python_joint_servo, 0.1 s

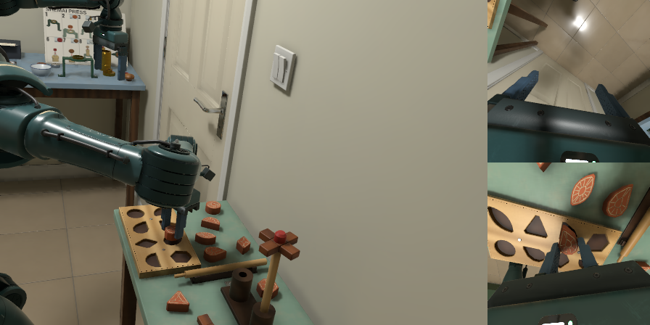R joints 88 72 -106 118 -99 74 45, 375 -318 851, 0 0 -100, 4 -100 0, 35. L joints 113 32 -98 81 -71 97 -131, 512 165 1093, 0 0 -100, 0 100 0, 110. Torso joints 377. Base. Camera -249 -979 1465, 72 56 -42, 66 -74 15
right.servo_j([1.529, 1.252, -1.843, 2.054, -1.728, 1.300, 0.783])
right.gripper.move(0.035)
left.servo_j([1.977, 0.557, -1.715, 1.414, -1.245, 1.696, -2.288])
left.gripper.move(0.110)
torso.move(0.377)
base.move(0.000, 0.000, 0.000)

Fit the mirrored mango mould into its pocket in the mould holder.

right.servo_j([1.512, 1.246, -1.849, 2.045, -1.743, 1.281, 0.775])
right.gripper.move(0.030)
